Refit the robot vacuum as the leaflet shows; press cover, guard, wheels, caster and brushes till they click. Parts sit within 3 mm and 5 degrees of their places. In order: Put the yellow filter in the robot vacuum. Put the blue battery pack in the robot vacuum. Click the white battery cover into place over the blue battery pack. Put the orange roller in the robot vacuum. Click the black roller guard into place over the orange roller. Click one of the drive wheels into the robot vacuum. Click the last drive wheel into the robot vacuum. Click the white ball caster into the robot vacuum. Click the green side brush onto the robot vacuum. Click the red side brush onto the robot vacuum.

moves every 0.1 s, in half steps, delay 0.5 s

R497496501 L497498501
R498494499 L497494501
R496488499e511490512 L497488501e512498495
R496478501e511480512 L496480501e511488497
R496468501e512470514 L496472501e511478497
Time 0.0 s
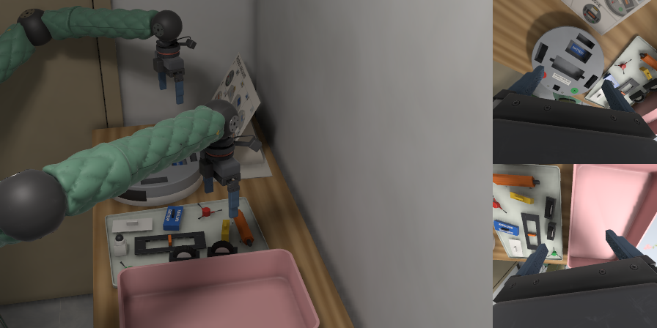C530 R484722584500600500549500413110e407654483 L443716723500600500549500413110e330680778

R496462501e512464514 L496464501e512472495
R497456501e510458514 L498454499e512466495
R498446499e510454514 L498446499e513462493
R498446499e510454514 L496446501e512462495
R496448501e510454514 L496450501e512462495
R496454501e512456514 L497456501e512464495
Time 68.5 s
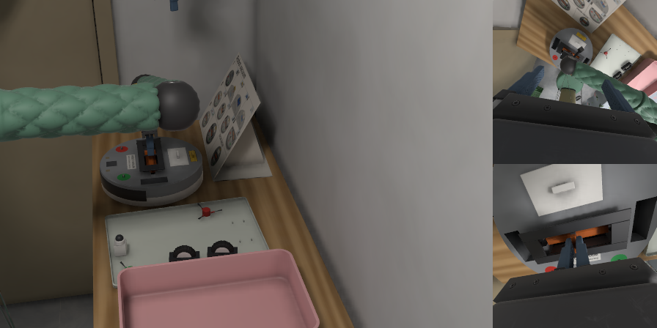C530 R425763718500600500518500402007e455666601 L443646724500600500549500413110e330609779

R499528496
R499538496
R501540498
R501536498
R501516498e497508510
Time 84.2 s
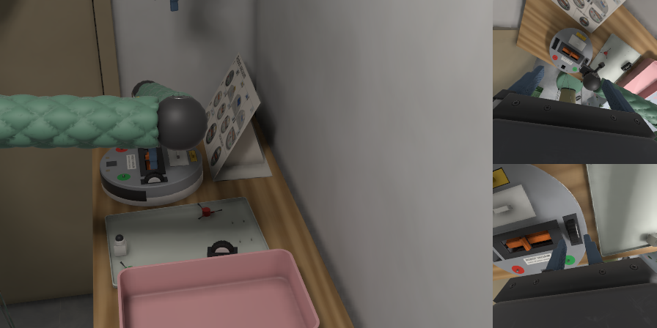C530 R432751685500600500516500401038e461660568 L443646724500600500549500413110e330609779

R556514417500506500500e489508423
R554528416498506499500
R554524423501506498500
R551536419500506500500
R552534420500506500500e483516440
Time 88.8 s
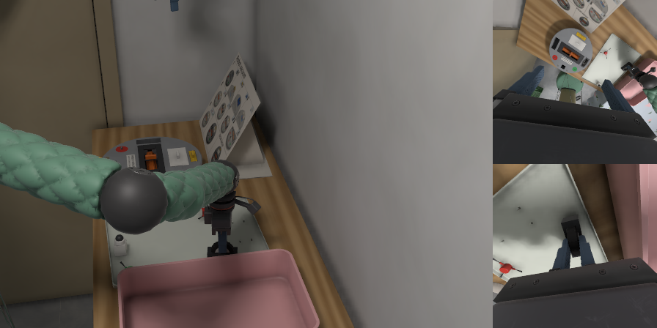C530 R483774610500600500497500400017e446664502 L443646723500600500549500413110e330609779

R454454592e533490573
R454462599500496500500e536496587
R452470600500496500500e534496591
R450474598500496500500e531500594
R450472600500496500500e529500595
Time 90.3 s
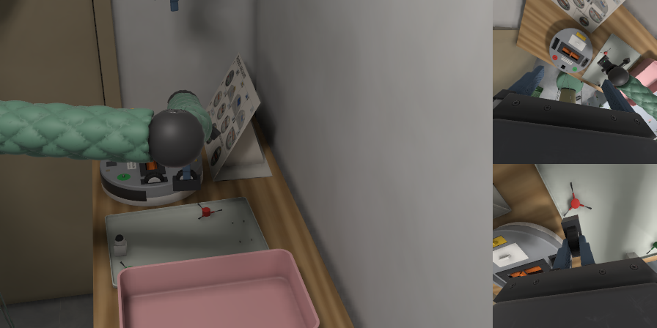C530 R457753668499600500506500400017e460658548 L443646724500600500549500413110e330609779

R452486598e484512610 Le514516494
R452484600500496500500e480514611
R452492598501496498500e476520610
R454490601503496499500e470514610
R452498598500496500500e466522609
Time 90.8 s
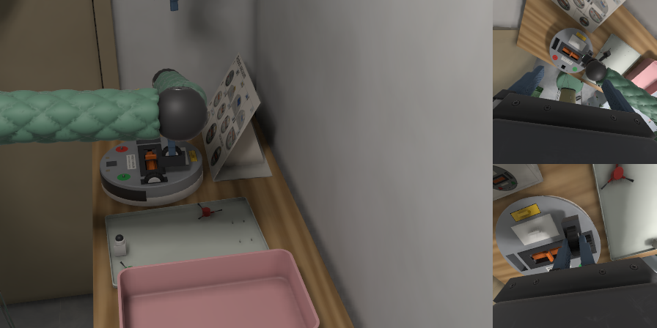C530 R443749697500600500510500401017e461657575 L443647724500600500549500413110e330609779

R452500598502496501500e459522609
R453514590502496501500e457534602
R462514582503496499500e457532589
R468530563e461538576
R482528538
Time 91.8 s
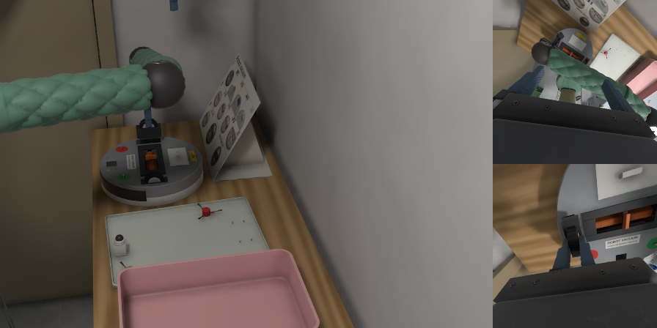C530 R421752746500600500517500401017e446663626 L443646724500600500549500413110e330610778

hold
hold
R499496496
R500496494
R500496494
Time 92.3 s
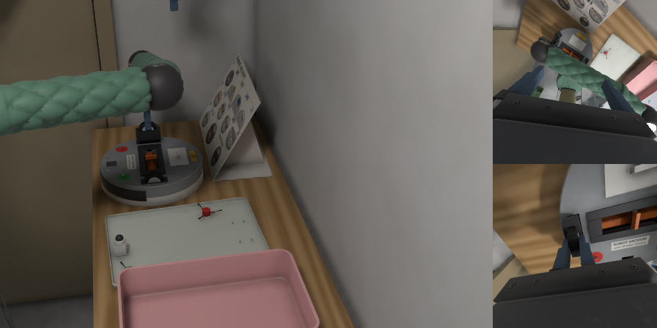C530 R420756748500600500517500401017e444666628 L443646724500600500549500413110e330610778

hold
hold
hold
hold
hold
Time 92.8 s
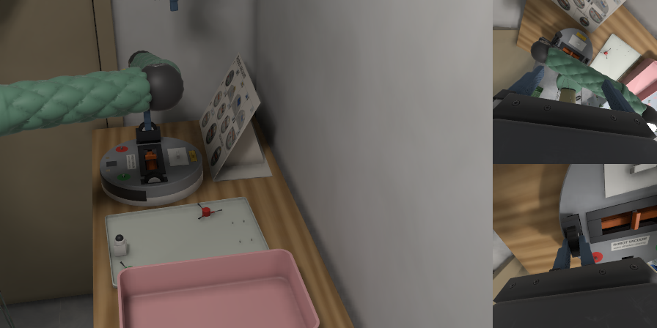C530 R420756748500600500517500401017e444666628 L443646724500600500549500413110e330610778

hold
R499500497500498500500
R497504497500496500500
R497508497500496500500
R499512497
R499520497
R499526497
R499532497
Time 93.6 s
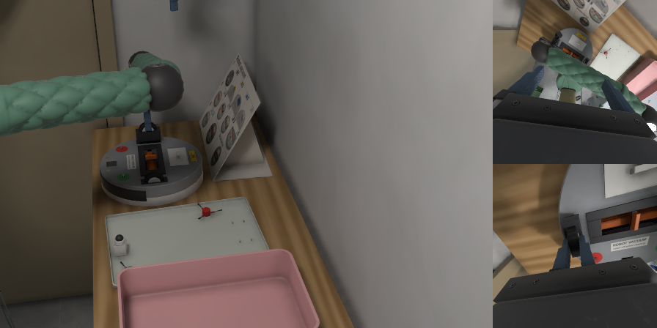C530 R420756748500600500518500402017e444666628 L443646724500600500549500413110e330610778

R501526498
R499526497
R499526497e488522517
R499526497
R499536497
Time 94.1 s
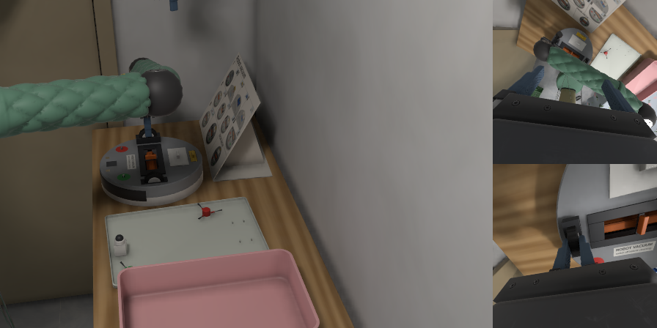C530 R420762748500600500519500402017e444670628 L443646724500600500549500413110e330610778

R499540497
R499536497
R499516497
R499498497
R499494497
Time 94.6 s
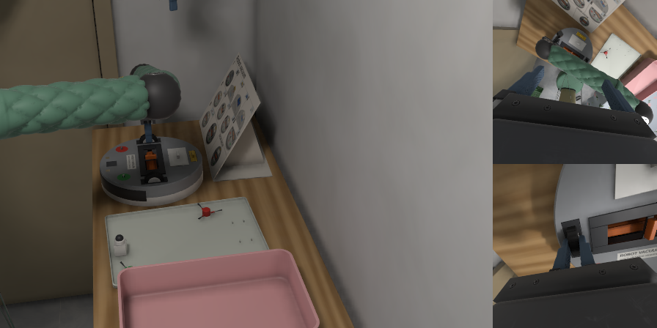C530 R420767748500600500519500402017e443672630 L442646723500600500549500413110e330610778

R499492497
hold
hold
R499494497501500498515
hold
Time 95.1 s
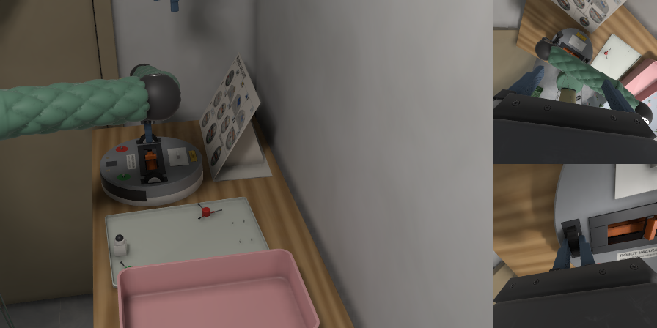C530 R420767748500600500519500402017e443673629 L443647725500600500549500413110e331611778

hold
hold
R499494497
R499474497
R499450496e499484502
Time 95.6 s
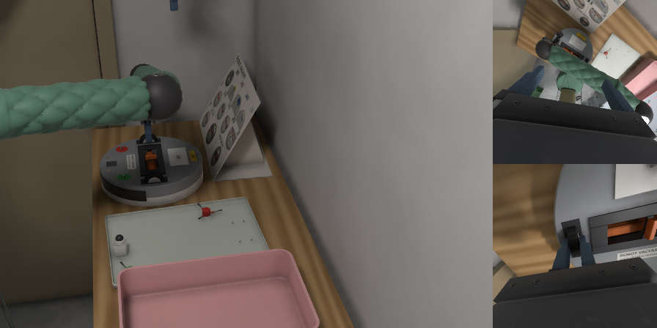C530 R420767748500600500519500402030e443673629 L443646724500600500549500413110e330610778

R500422492e505468497
R498406480500500500512e511456485
R496420446e524464457
R495446415499502502500e533474435
R496476392499504502500e536488419 Le514514496
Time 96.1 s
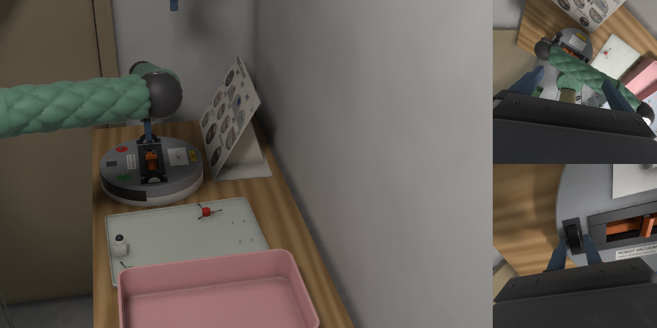C530 R420764748500600500519500402032e443671629 L443646724500600500549500413110e330610778

R495488389e535494417
R496496386500502500500e533496414
R492510386500504500500e525508414
R493508389
R494516387497502501500
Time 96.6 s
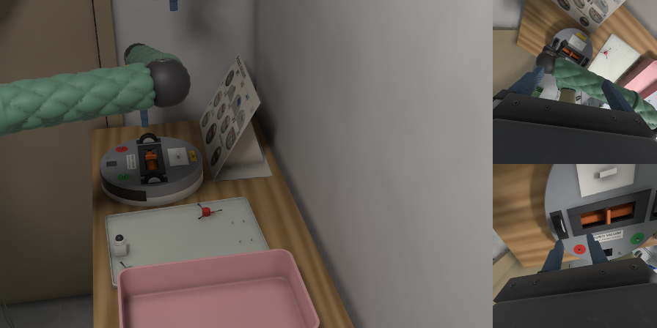C530 R419746735500600500518500402044e449659618 L443647724500600500549500413110e330611778

R495520389497502501500
R494518391500504500500e513508414
R493520389500504500500
R494518387500504500500
R495520389
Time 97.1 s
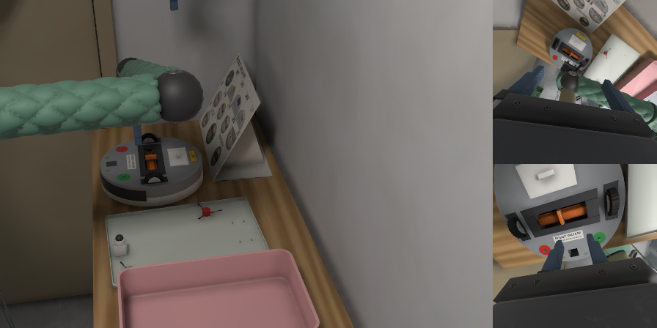C530 R418746708500600501515501401044e458656593 L443646724500600500549500413110e330610779

R493522389497504501500e499514403
R493522391e496510406 Le514510496
R494522391500504500500e491508403
R494524393e486512403
R494518391498502499500
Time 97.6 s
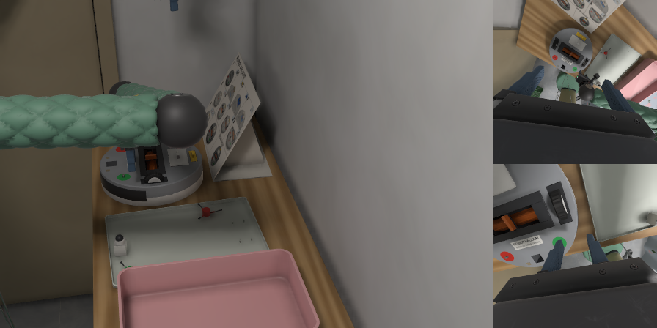C530 R417752676500600501512501401044e461658567 L443646724500600500549500413110e330610778

R494520393498502499500
R493518395
R492520405499502502500e470510409
R493518422e472508428
R496516446498502499500e482508452
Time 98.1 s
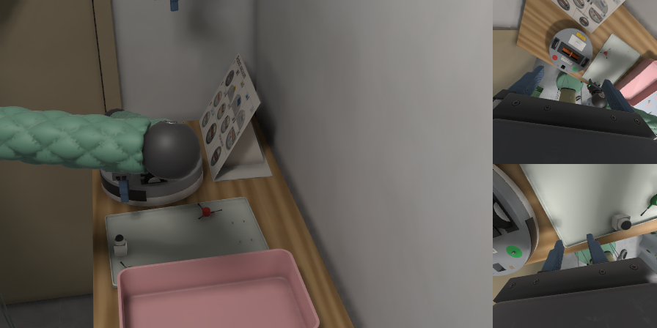C530 R415758647500600501510501400044e459660539 L443646724500600500549500413110e330611778

R496516467e490508478
R497506489
R499500497
hold
hold
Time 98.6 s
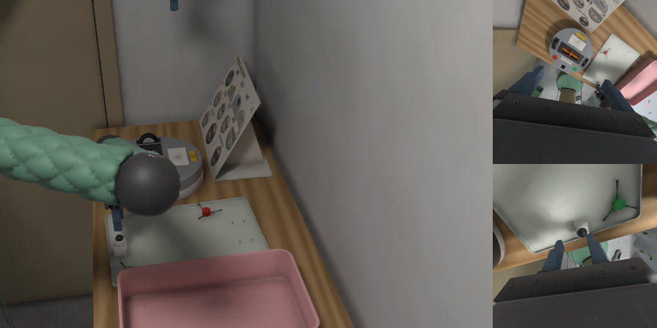C530 R414763624500600501508501400044e451662513 L443646723500600500549500413110e330610778

hold
hold
R495496503
hold
R495498503
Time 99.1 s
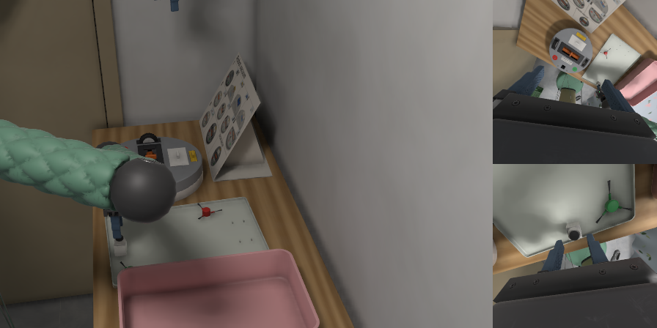C530 R414766619500600500507500400044e450663509 L443646724500600500549500413110e330610779

hold
R497498501
hold
hold
hold
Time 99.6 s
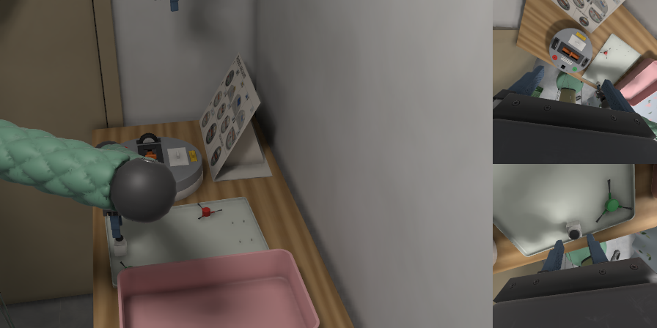C530 R414766620500600500507500400044e450663509 L443646723500600500549500413110e330610778

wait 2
R500508500
R502522501
R502530501
R500530500
R498524499
R497516501
R497506501
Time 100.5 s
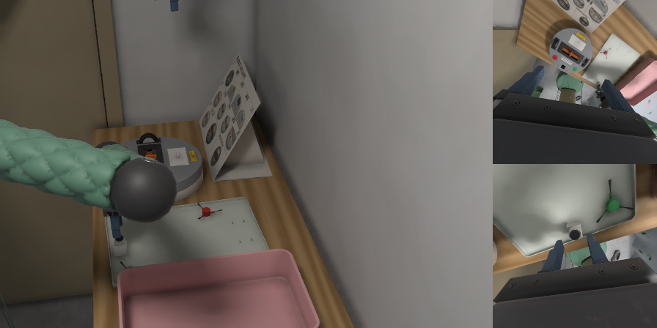C530 R414767620500600500507500400044e450664509 L443646723500600500549500413110e330610778

hold
hold
R497498501500500500460
R497498501500500500460
R497498501500500500460
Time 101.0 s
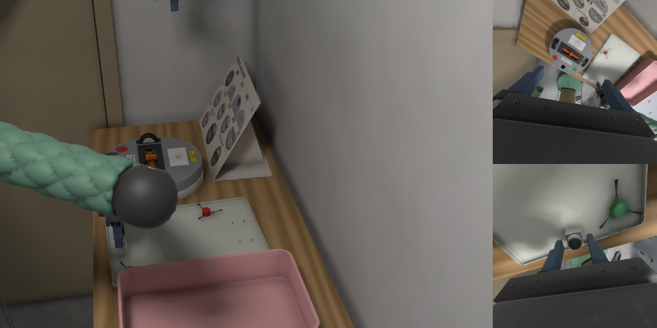C530 R415774620500600500507500400044e450668511 L443646723500600500549500413110e330610778

R498496499500500500474
R497494501
R495478509e508488515
R491462522e513482525
R487456555501498498500e525482560
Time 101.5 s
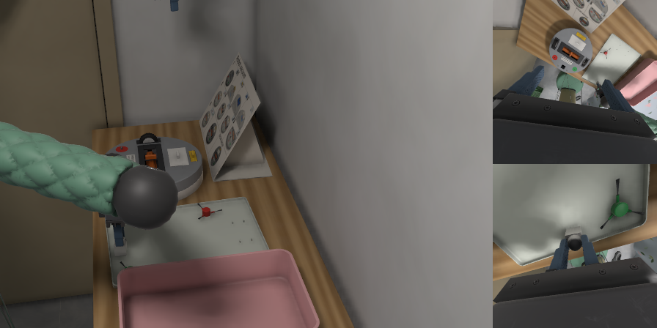C530 R415774620500600500507500400026e450668511 L443646723500600500549500413110e330610778

R479456586
R476464602500496500500
R474468607500496500500e531498621
R476472603500496500500e525494619
R475472605e519498619
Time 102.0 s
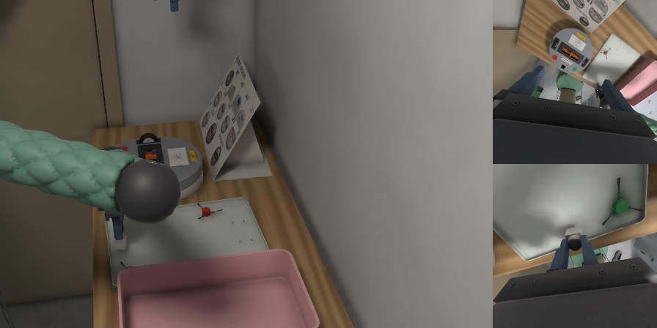C530 R414769623500600500507500400024e451666512 L443646723500600500549500413110e330611778

R475476605500496500500e513504617
R473476605e506502619
R474478603502496501500e503500612
R477476606503496499500e496500612
R475480605500496500500e492504611
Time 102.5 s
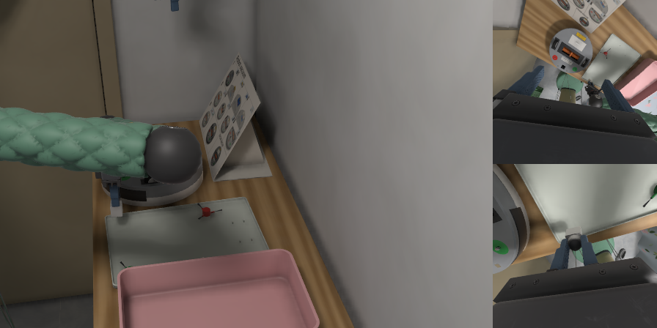C530 R409761650500600500511500401023e459663541 L443646724500600500549500413110e330610778

R477478606500496500500e487504609
R475488605e484510604
R476490604503498499500e478514604
R479494594503496499500e478514590
R482500576e479516573
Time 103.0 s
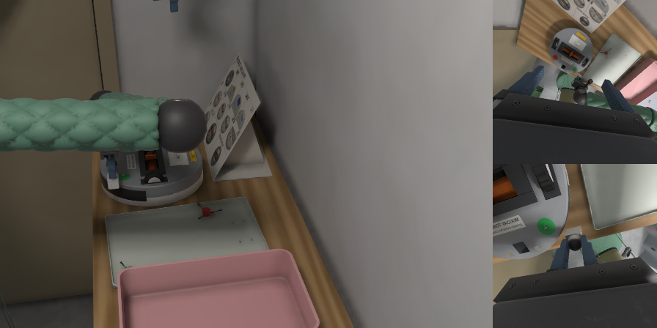C530 R402756679500600499514500401023e461663571 L443646724500600500549500413110e330611778

R488510551e484518550
R493512527
R497506510
hold
hold
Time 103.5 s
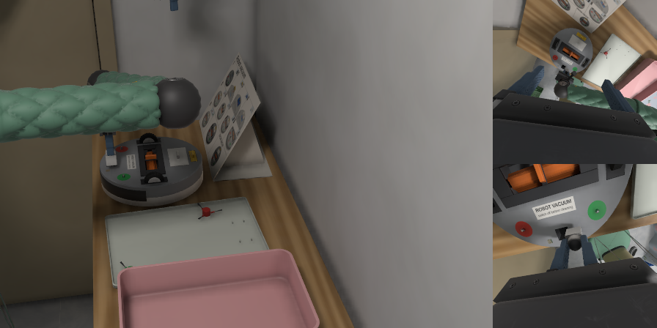C530 R397754706500600500517500401023e456663599 L443646724500600500549500413110e330610778

hold
hold
hold
R499498496
R502498494
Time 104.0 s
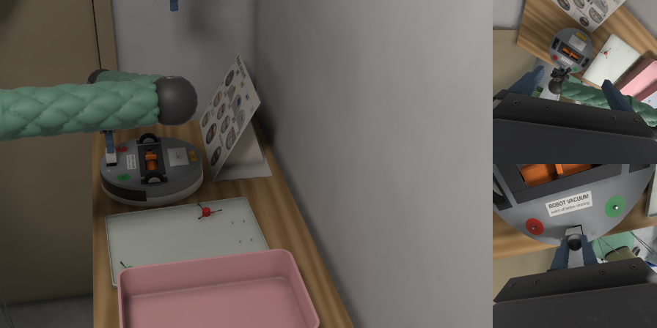C530 R395756712500600500517500401023e454665606 L443646724500600500549500413110e330610778

hold
hold
hold
hold
hold
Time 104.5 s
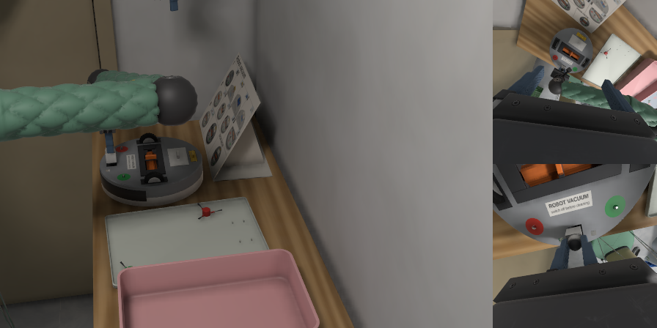C530 R395756712500600500517500402023e454665606 L443646724500600500549500413110e330610778

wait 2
R497500495
R495504494500502500500
R497510497
R499516497
R499522497
R499526497
R499528497
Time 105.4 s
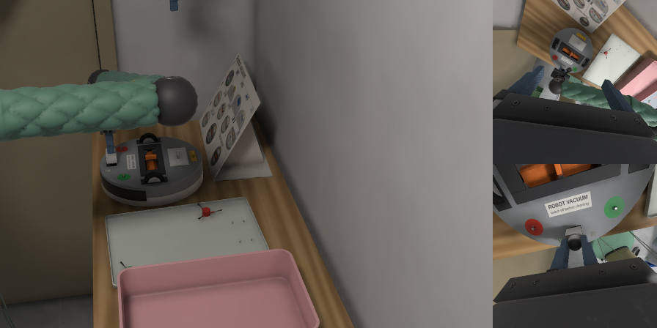C530 R396756711500600500517500402023e454665606 L443646724500600500549500413110e330610778

R499526497
R499526497
R499528497e496520505
R499528497
R499536497
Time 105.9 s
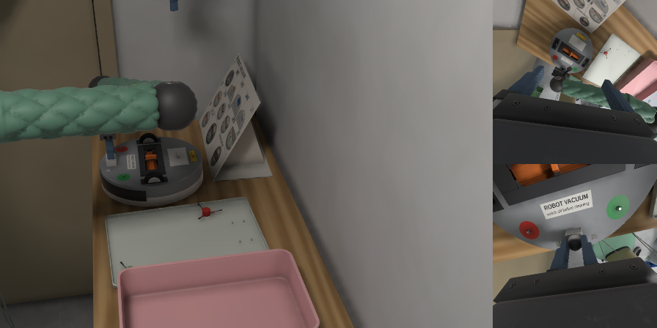C530 R395762711500600500516500401023e454669606 L443646724500600500549500413110e330610778

R499540497
R499536497
R499512496
R499492496
R499488497
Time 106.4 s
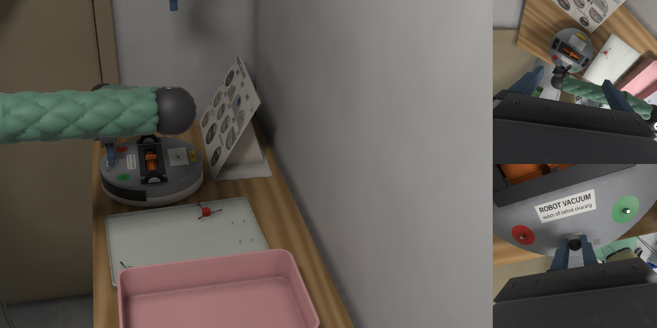C530 R395767711500600500516500401023e453672607 L443646724500600500549500413110e330610778

hold
R499486497
hold
R497496495
hold
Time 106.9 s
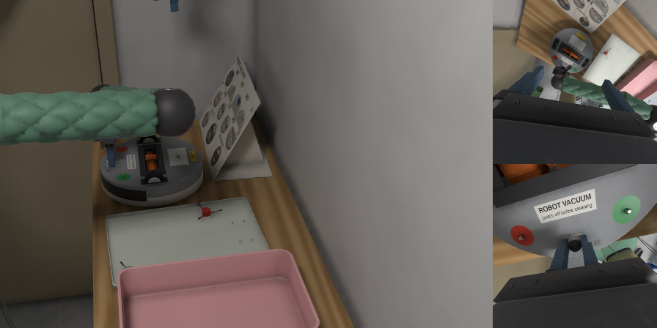C530 R395768711500600500516500401024e453673607 L443647724500600500549500413110e331611778

hold
hold
R499496497
hold
hold
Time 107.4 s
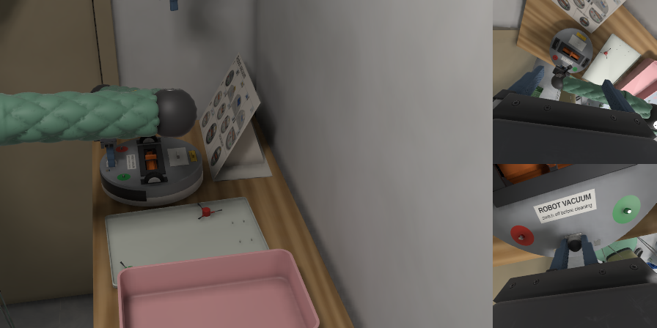C530 R395768711500600500516500401024e453673607 L443646724500600500549500413110e330610778

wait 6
R499498497500500500514
hold
hold
hold
hold
hold
R499486497
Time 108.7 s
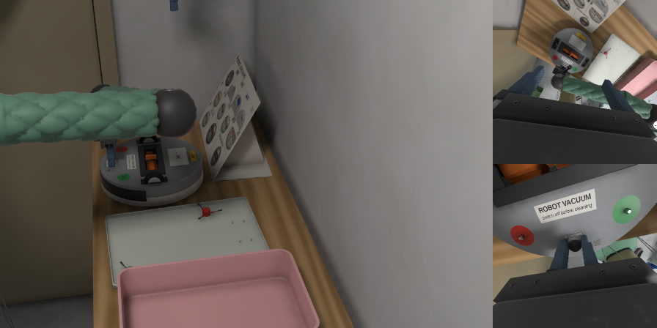C530 R395768711500600500516500401024e453673607 L443646724500600500549500413110e330610778

R499462497
R502442486
R508434461
R515446431500500500503e522466436
R522470409e525474415
R524492398
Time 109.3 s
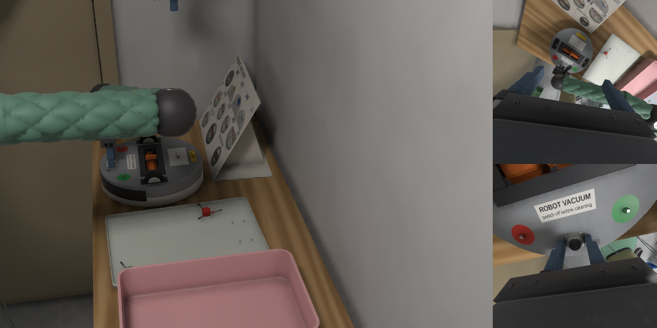C530 R395766711500600500516500401038e453672607 L443646724500600500549500413110e330610778

R524502396
R524510398500498500500e514502402
R524514397
R524516397
R524516398497498501500
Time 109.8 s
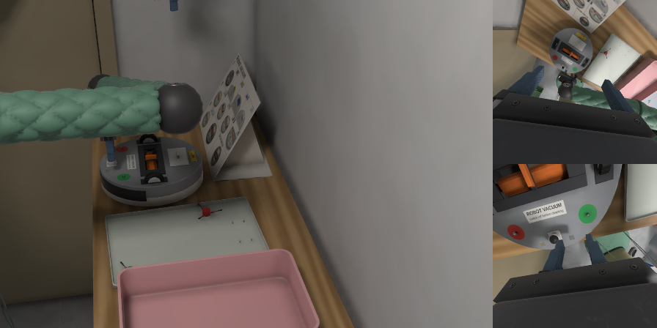C530 R399754696500600500516500401041e458664593 L443646724500600500549500413110e330610778

R524520398e498502401
R524522398e493504395
R524520398e488506393
R523520400500498500500e482504396
R524524398e478502397
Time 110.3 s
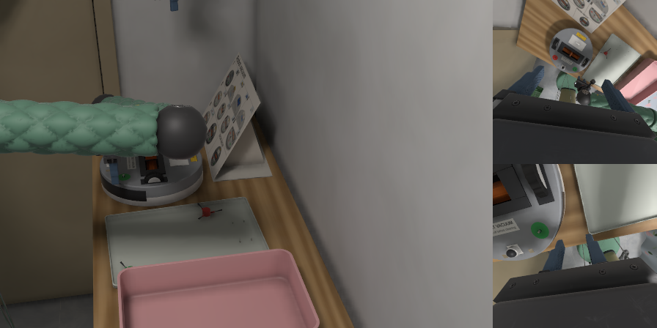C530 R406758669500600501518501402041e461664565 L443646724500600500549500413110e330611778

R523522400
R522522402
R523522400498498499500e464504396
R522520402e460498406
R522518404e456496406
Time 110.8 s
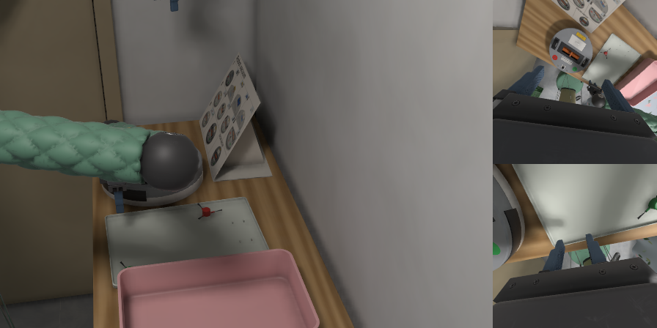C530 R413764642500600500519500402041e458664536 L443646723500600500549500413110e330611778

R521520406e452498405
R517520419500498500500e456502425
R513516439e466504447
R508514461e482500471
R504512480e494504492
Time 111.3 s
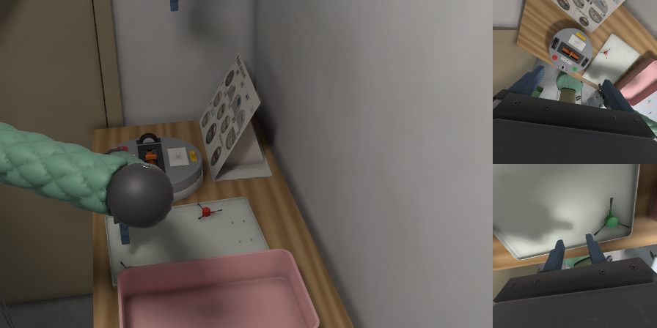C530 R419770615500600500520500402041e449664506 L443646723500600500549500413110e330611778

R500504494e501504503
hold
hold
hold
hold
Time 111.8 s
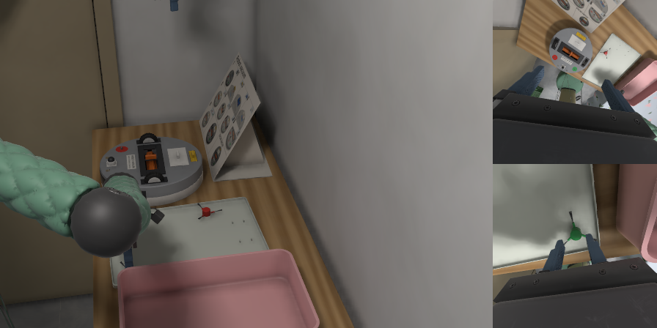C530 R424776598499600500521500402041e437664486 L443646723500600500549500413110e330611779

hold
R497496503
hold
hold
R497498501
hold
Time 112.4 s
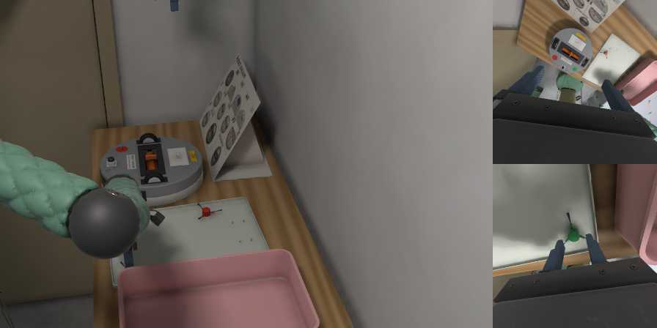C530 R424776597499600500521500402041e436665485 L443646723500600500549500413110e330611778

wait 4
R500510500
R502522501
R502524501
R500518500
R497508501
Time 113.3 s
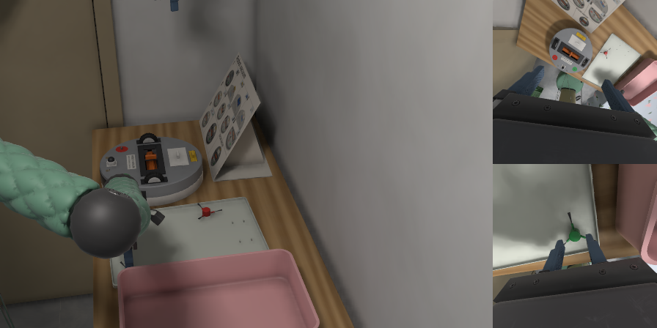C530 R424776598499600500521500402041e437665486 L443646723500600500549500413110e330611778

hold
hold
R498496499501500498460
hold
hold
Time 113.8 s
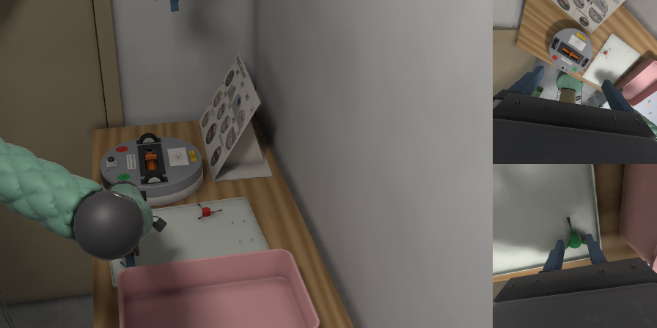C530 R424782598499600500521500402041e438667487 L443646723500600500549500413110e330611778

hold
hold
hold
R497496503
R494482513
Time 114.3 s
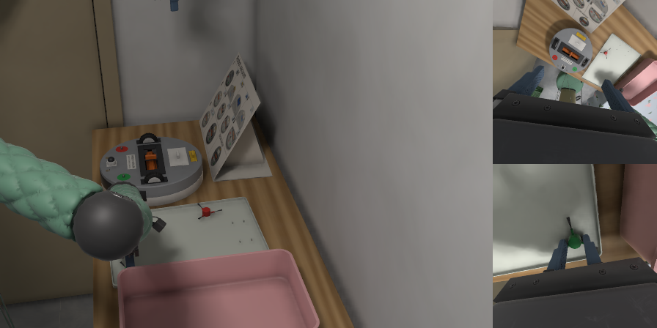C530 R424781598500600500521500402023e438667487 L443646723500600500549500413110e330611779

R490468531e522492536
R487464561e542490568
R482466591e557496600
R480468605499502502500e558502615
R480470605e552500613
R479468607500502500500
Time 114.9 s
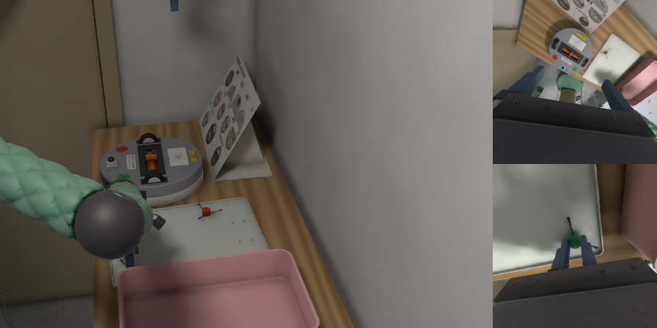C530 R424779599500600500521500402021e438667488 L443646723500600500549500413110e330611779

R477468606
R477468606e536500618
R477468606e530498618
R479468607e524496617
R480472605500502500500e518502610
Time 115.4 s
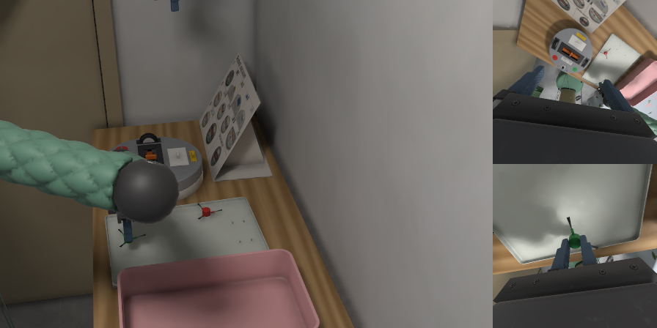C530 R420772621499600500520500402021e450665511 L443646724500600500549500413110e330611778

R479472607e513504613
R477474606e508500616
R478478609503502499500e502504614
R479482607e497508610
R481494593e492514598
